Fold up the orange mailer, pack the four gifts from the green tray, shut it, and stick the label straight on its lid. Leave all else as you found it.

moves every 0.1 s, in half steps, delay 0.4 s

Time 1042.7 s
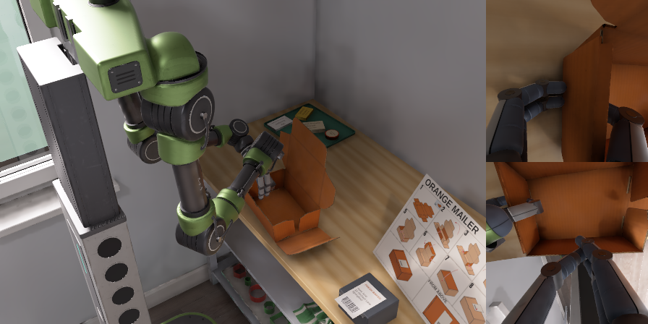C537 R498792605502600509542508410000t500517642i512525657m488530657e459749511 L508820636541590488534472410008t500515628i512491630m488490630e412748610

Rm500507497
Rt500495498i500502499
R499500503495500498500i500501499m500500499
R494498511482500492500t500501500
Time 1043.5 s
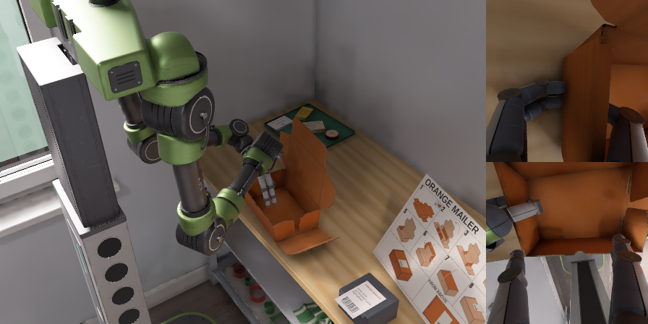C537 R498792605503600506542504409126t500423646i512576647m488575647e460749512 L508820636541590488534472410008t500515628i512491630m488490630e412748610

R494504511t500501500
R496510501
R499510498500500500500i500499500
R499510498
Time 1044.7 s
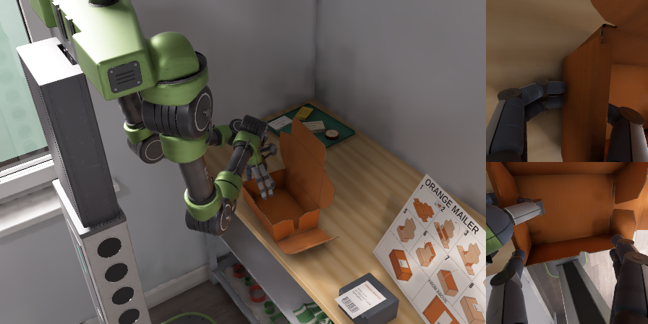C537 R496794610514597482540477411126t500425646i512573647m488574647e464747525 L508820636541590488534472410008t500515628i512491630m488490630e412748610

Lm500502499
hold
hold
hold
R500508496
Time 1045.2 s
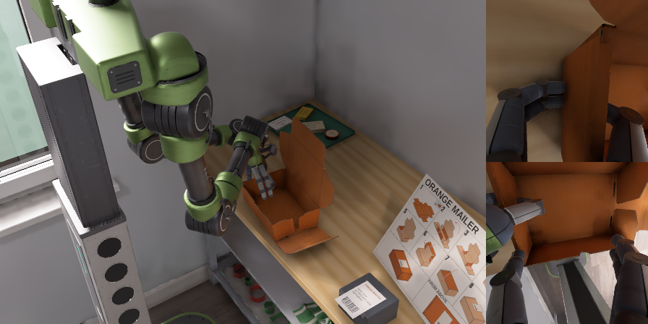C537 R496794610514597482540478411126t500425645i512573647m488574647e464747525 L508820636541590488534472410008t500515628i512491630m488490630e412748610

R500512496t500500501
R501516493
R501518493 L499502498
R501522491
R501524491
R501524491t500503502
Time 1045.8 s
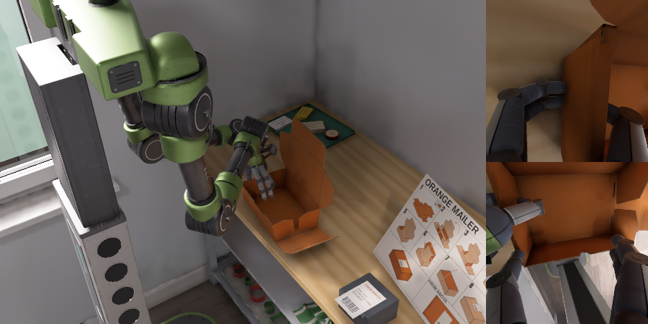C537 R496795610514597482540478411126t500424645i512573647m488574647e464747525 L508820636541590488534472410008t500515628i512490630m488490630e412748610

Rt500506503
R501518491t500509504 Lt500499500
Rt500512505
Rt500513506
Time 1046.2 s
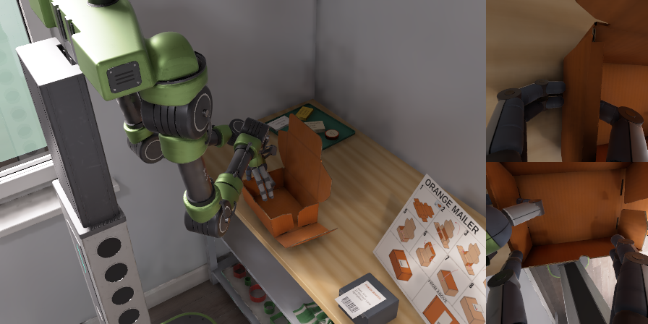C537 R496796610513598485540480410126t500420643i512573647m488574647e464747523 L507820636541590488534472410007t500514628i512490630m488490630e412748610

Rt500514506 Lt500500501
Rt500514506 Li500502500
Rt500515506
R501516491485502495500 Lt500500499m500501499
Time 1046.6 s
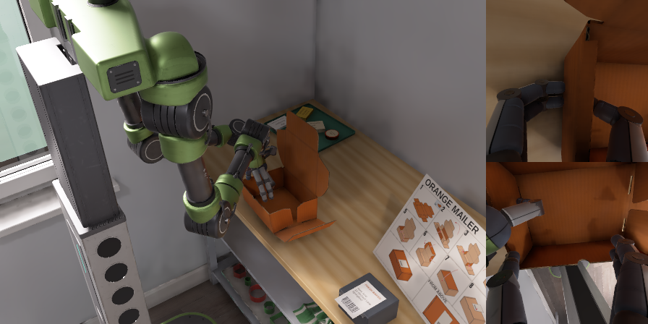C537 R496796610513598485540481410126t500419643i512573647m488574647e464747523 L507820636541590488534472410007t500514628i512490630m488490630e412748610

R501514491482502492500t500514505 Lt500500499i500501500
R500510494477502490500t500514505 Lm500501500
R500510494474502489500 Lm500501500
R500510494473502487500 Lt500497498i500502499m500502499
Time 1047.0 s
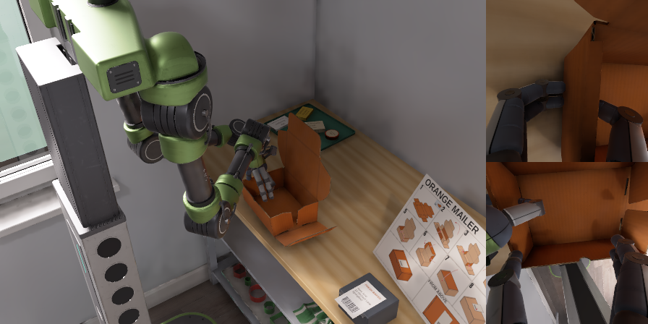C537 R496796610513598486540482410126t500422645i512573647m488574647e464747523 L507820636541590488534472410008t500515629i512490630m488490630e412748610

R501510493473502487500t500508503 Lt500496498m500503499
R501508493473502487500
R501508493473502487500t500507502 Li500502499
R501508493474504489500t500507502
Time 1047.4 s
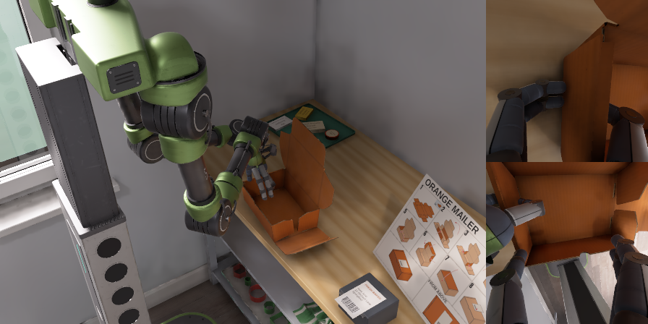C537 R496794610515597481539476411126t500428647i512573647m488574647e464746526 L507820636541590488534472410009t500516629i512490630m488490630e412748610

R503508490474504489500t500506502
R503506490474504489500
R503506490473502487500
R503506490476502488500t500507503
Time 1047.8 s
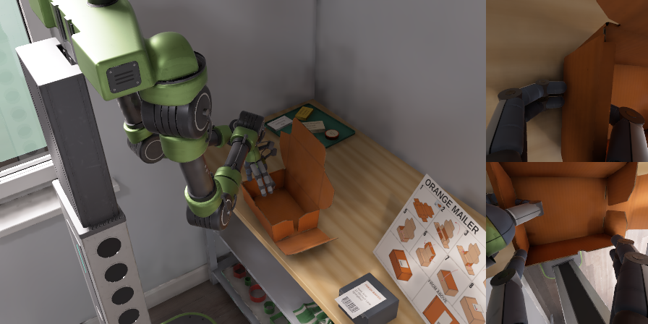C537 R496793611519594473538467413126t500427646i512573647m488574647e465745530 L507820636541590488534472410008t500516629i512491630m488490630e412748610

hold
hold
Lm500502499
Li500501500
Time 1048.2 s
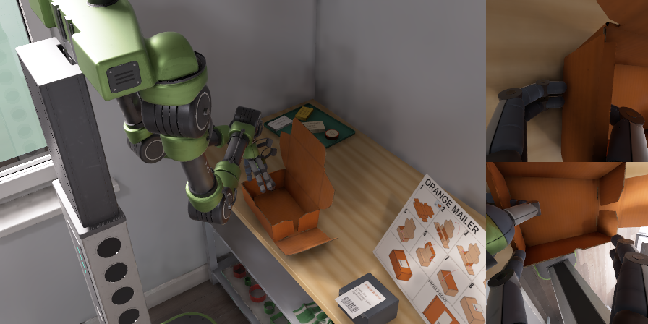C537 R495791611522591465536459416126t500425645i512573647m488574647e465744535 L507820636541590488534472410008t500516629i512491630m488490630e412748610

hold
Lt500497499
hold
Rt500510504
Lm500501500
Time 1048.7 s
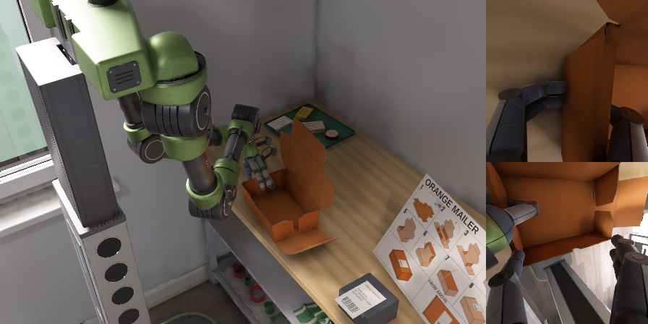C537 R495790611523590462536456417126t500424645i512573647m488574647e465744535 L507820636541590488534472410008t500516629i512491630m488490630e412748610

hold
R506520487489502494500
R505524485486502493500t500510504 L500502500
R507526484484502493500
R508530482482502492500 Lt500498499
Li500500499
Li500499500
Rt500511504
Lt500497498i500501500
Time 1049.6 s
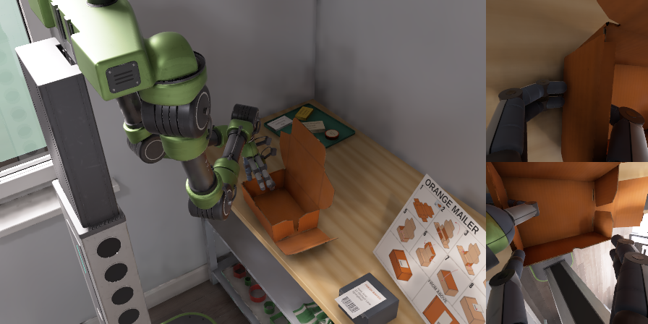C537 R495790611523590462536456418126t500424645i512573647m488574647e465744536 L507820636541590488534472410008t500516629i512491630m488490630e412748611

R506530483 Lt500496498
Li500502499
hold
hold
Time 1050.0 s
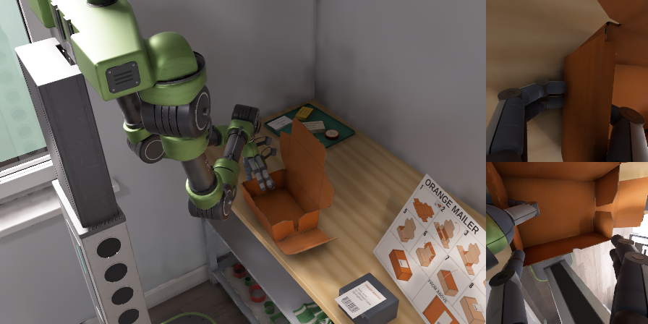C537 R495791611523590463536457417126t500424645i512573647m488574647e465744535 L507820636541590488534472410008t500516629i512491630m488490630e412748611

R505524485484504493500 L500502500
R506518487487502494500 Li500501500
R504512490490502496500 Lt500497498
R503506492491500495500
R500500496496500495500
R501494497499500496500
R500494496t500507502 Lt500496498i500502499m500501499
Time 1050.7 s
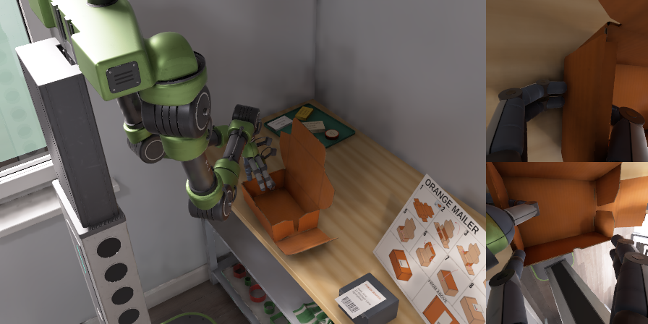C537 R495791611522591464537458417126t500425646i512573647m488574647e465744535 L507820636541590488534472410008t500516629i512491630m488490630e412748610

R501496493497500499500t500504501
Rt500494498
Rt500491497 Lt500495498m500502499
R499502496t500491497
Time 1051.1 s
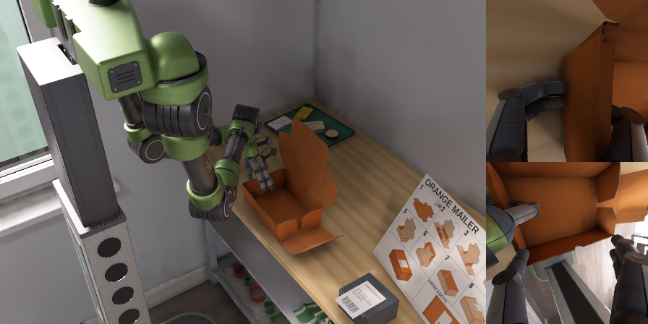C537 R496790611523590464536458417124t500434649i512573647m488574647e465744534 L508820636541590488534472410008t500516628i512491630m488491630e412748610

R499506496497500499500
R500510494495502498500
R501514491491502495500
R502520488489502494500
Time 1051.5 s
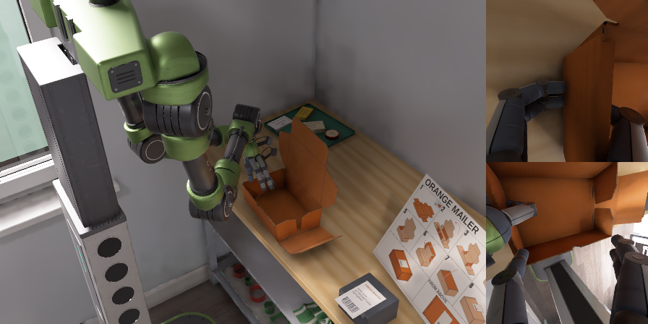C537 R496790611523590463536457417126t500427647i512573647m488574647e465744534 L508820636541590488534472410008t500516628i512491630m488491630e412748610

R503526486486502493500
R506532483483502494500
R505538481480504493500 Lt500497498
R505538481
